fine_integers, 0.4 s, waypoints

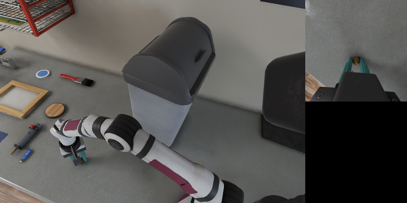R 399 321 16, 0 0 -100, 0 -100 0, 22. Camera 4 233 766, 57 -35 -75, -46 -89 7
39943,32076,1598,31393,-38,-62,2241

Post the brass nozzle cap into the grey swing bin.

38909,28136,15754,31406,-42,-37,0
